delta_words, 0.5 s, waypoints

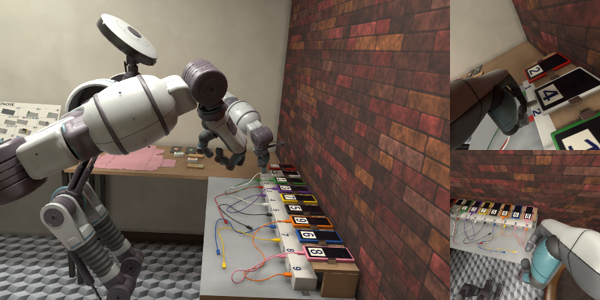R -10 288 876, -36 80 48, 90 43 -3, 9, tips 24 37 133, 26 79 135, 8 54 93. L 239 602 1680, 12 99 -1, 5 -1 -100, 0, tips 22 -49 133, 27 -67 137, 9 -56 79. Base. Camera 707, 2 28 96, 100 -6 0

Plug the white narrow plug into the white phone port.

R right 3 down 19 away 14 tipnear 3 cw 4 tipleft 2 close 4t500504500i501496500m500500500 L right 6 near 1 tipaway 0t501494497i501507496m500500500 B500500500
